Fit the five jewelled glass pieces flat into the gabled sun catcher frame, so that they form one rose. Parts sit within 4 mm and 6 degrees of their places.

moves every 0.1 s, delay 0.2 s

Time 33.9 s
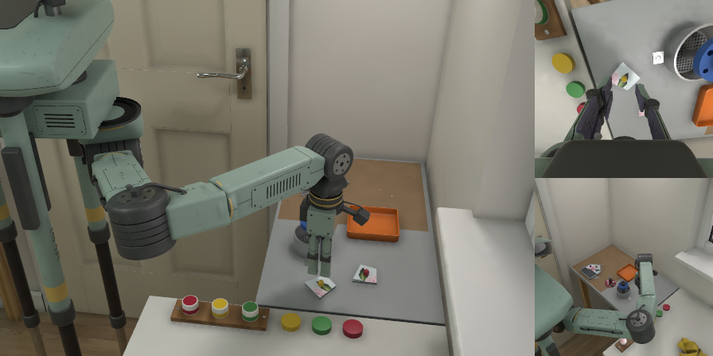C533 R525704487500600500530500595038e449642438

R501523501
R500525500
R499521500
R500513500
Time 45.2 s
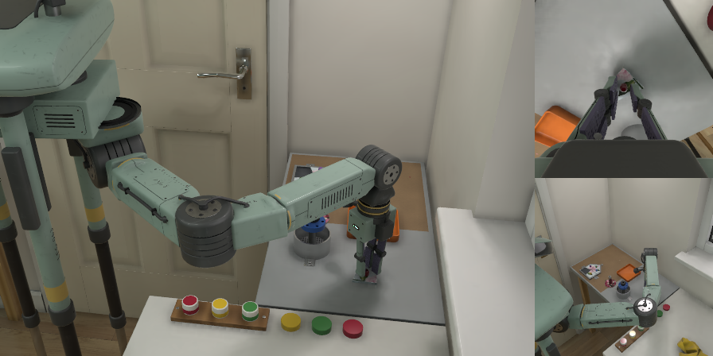C533 R550715495500600500418500443021e472655448

hold
R500499500500500500486
hold
hold
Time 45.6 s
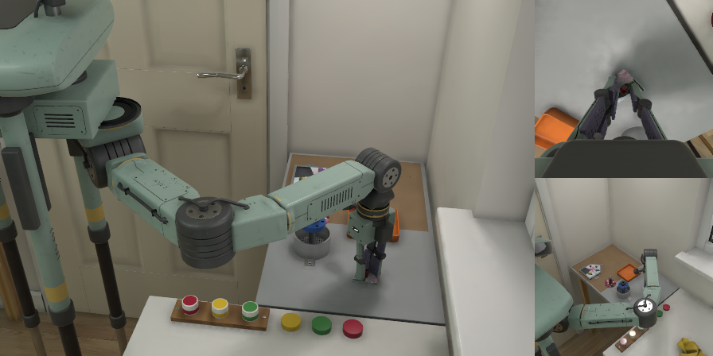C533 R550716495500600500418500443019e472656448

hold
hold
hold
R500499500500500500496
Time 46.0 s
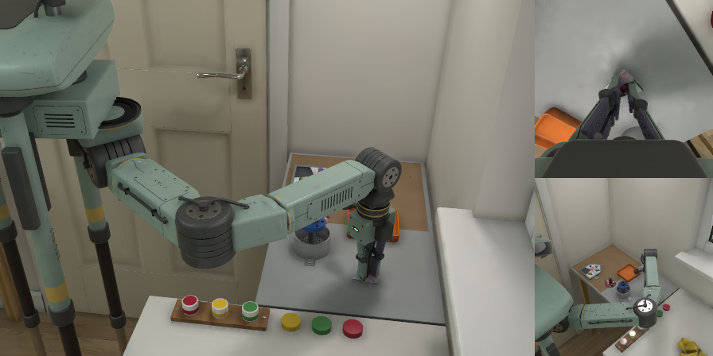C533 R550716495500600500418500443011e472656448

R500496500
R500491500
R500484500
R500478500
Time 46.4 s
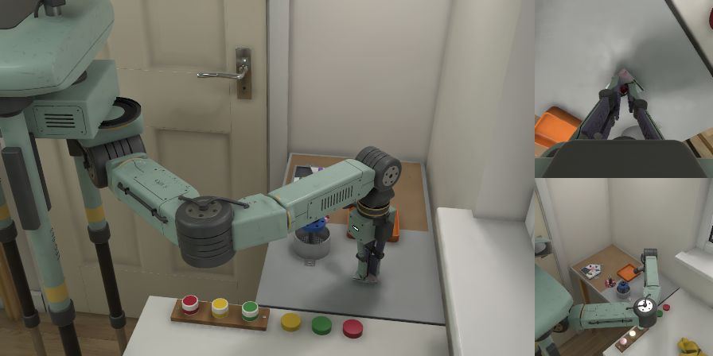C533 R550714495500600500418500443011e472655448

R500479500
R500484500
R500492500
hold
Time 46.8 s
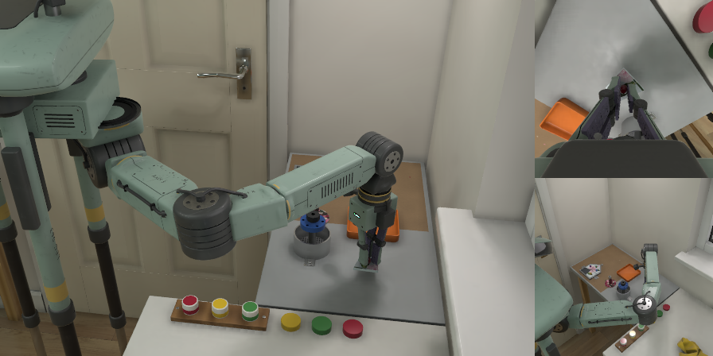C533 R550706495500600500418500443011e472651449

hold
hold
R500493500
R499484501
R499468505500499500500
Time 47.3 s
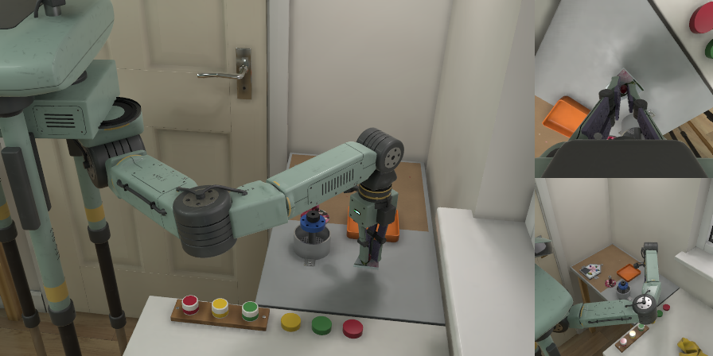C533 R550703495500600500418500443011e472650449

R497457511500498500500
R493456526500496501500
R488465541500496501500
R485482554500495500500
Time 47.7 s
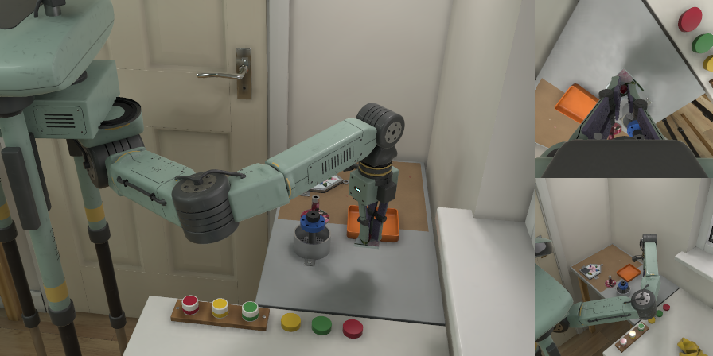C533 R548689501500600500420500440011e473642451

R484497559500495500500
R483506561500495500500
R484510560500495501500
R483511561501495501500
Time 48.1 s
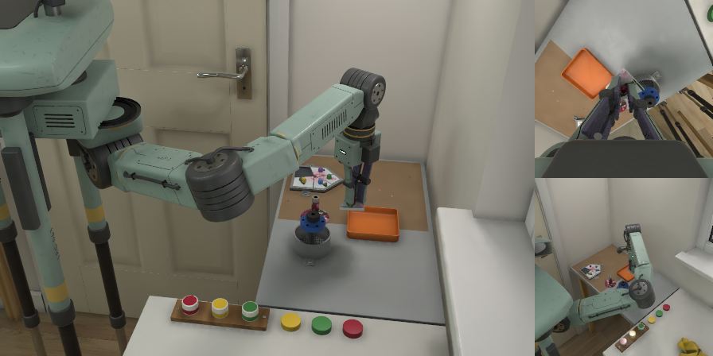C533 R541685525500600500424500435011e481638459

R483511562501495500500
R483510561501495500500
R484510559500495500500
R483510561500495500500
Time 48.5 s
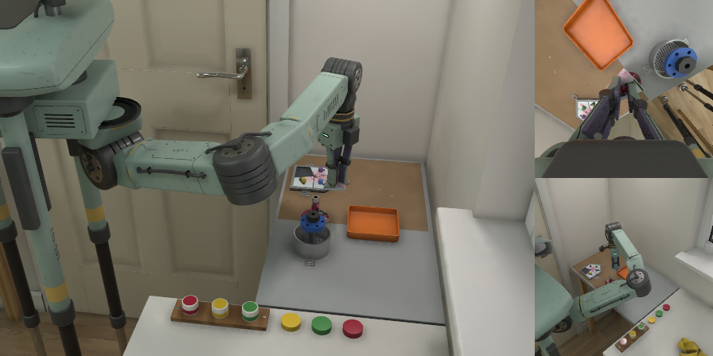C533 R534690550500600500429500429011e491638472

R483510562501495500500
R483511561501495500500
R484514558501495500500
R485519555501495500500
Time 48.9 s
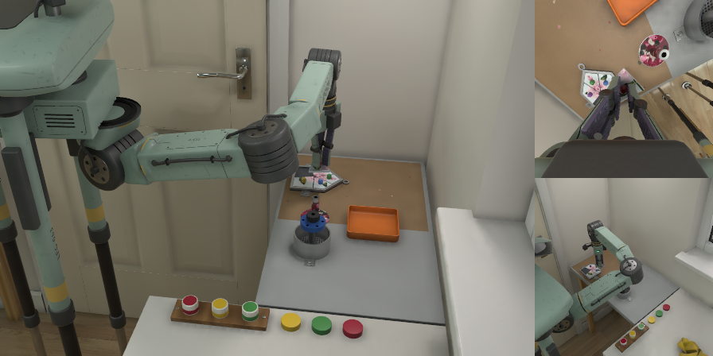C533 R527694576499600499435499424011e500639490

R487525548
R491530533501498499500
R496532518
R499525505
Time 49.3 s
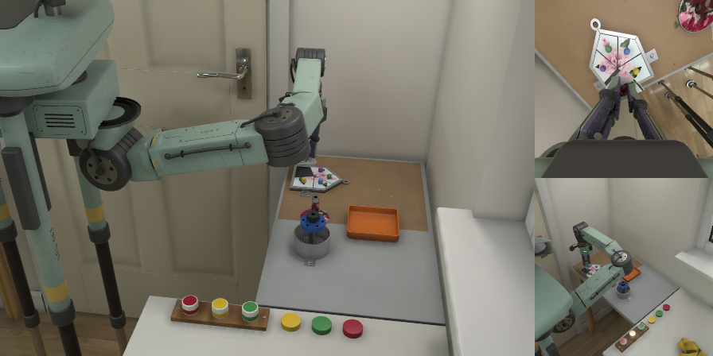C533 R521704596500600499439499421010e505643507

R500516501500500500500
R500507499
hold
hold
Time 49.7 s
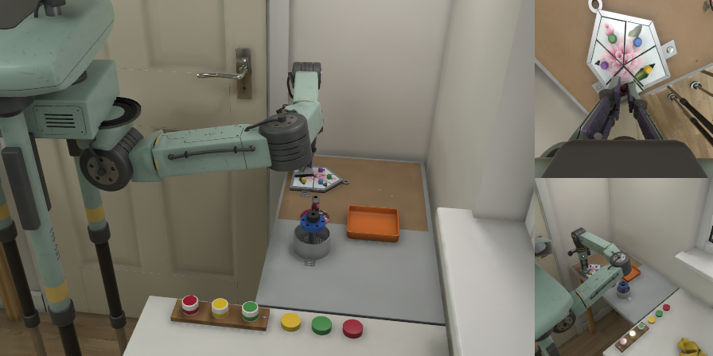C533 R521712597500600500439500421011e506647508

hold
R500500500
R500501500
R501503501
R501504501
R500505500
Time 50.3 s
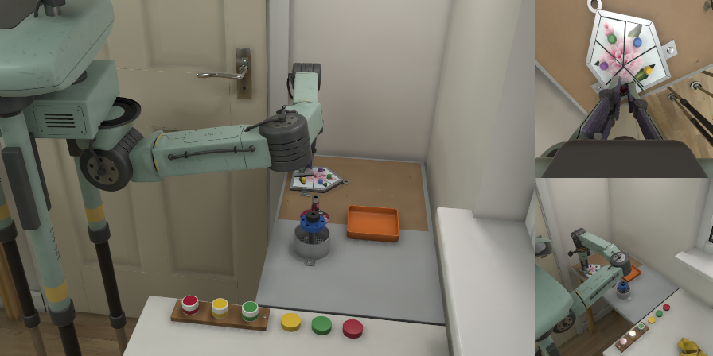C533 R521712597500600500439500421011e506647508

R499504499
R500503500
R500503500
R500502500
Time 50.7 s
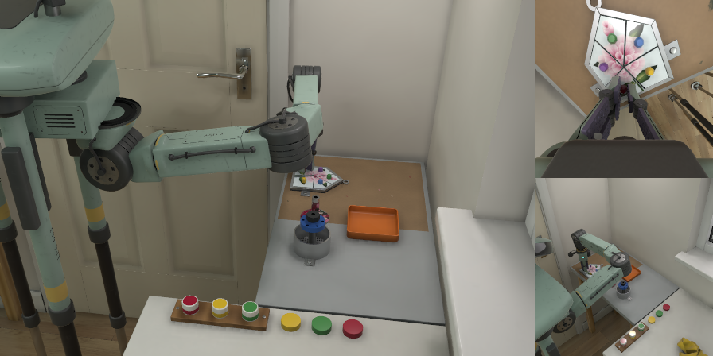C533 R521714597500600500439500421011e507648508

R500501500
hold
hold
R500500500500500500510
R500499500500500500509
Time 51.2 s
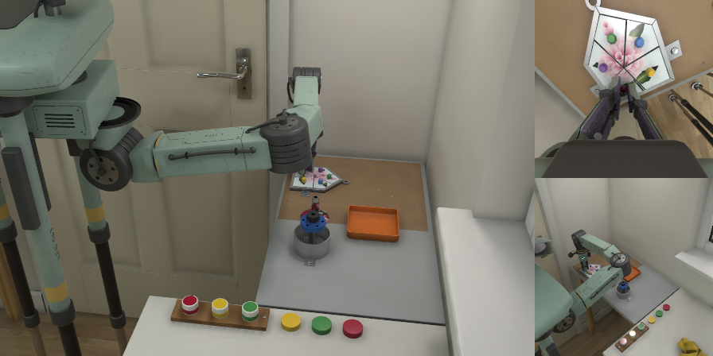C533 R521715597500600500439500421011e507648508

hold
R500499500
hold
R500499500
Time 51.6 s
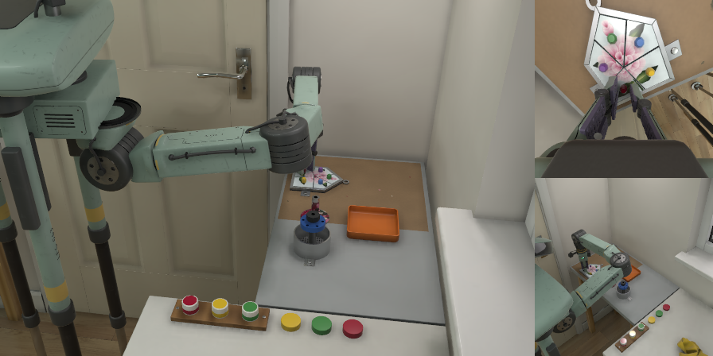C533 R521714597500600500439500421020e507648508

R500495500
R500489500
R501476499
R502465498500500500540
R505457496
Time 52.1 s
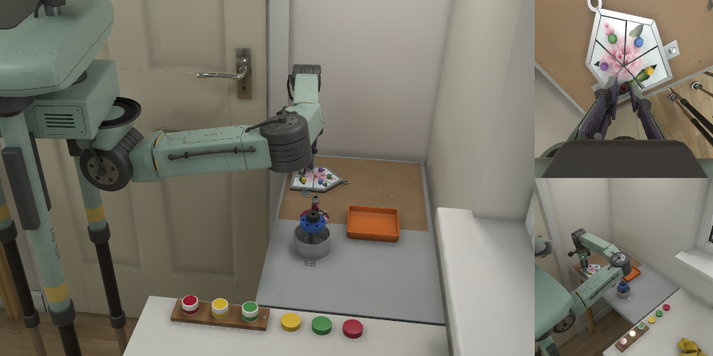C533 R521709597500600500439500421020e506645508

R507456494
R509463493
R509471494
R507481495
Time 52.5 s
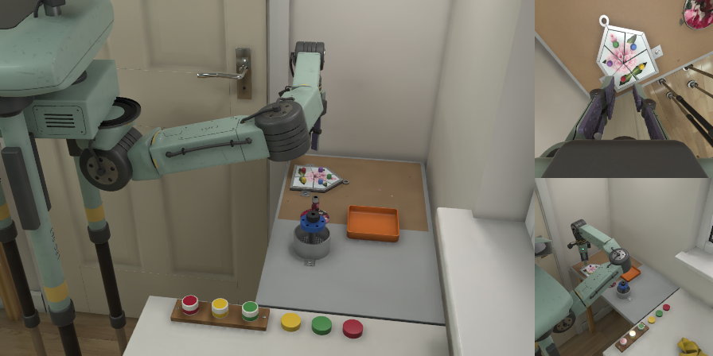C533 R523693595500600500439500421038e504637507

R504489496
hold
hold
hold
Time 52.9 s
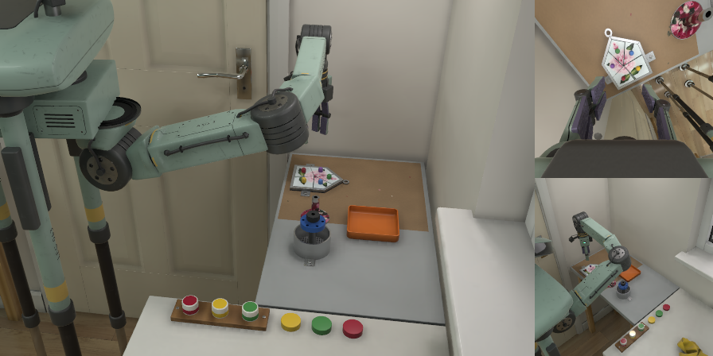C533 R526686593500600500439500421060e503635506

R500500500
hold
hold
hold
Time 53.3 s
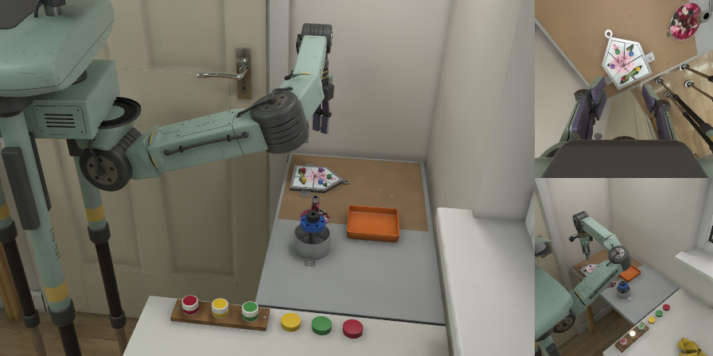C533 R526686593500600500439500421060e503635506

hold
hold
hold
hold
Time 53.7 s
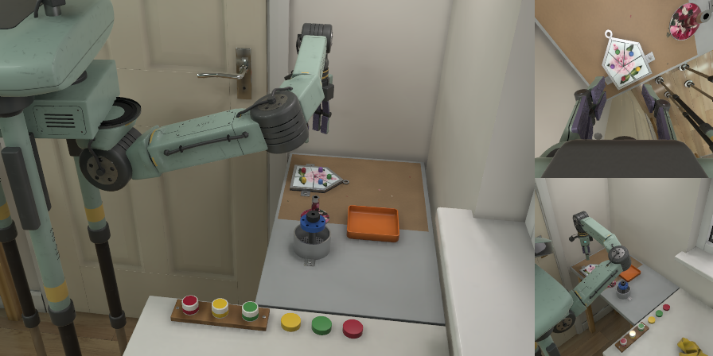C533 R526686593500600500439500421060e503635506

done
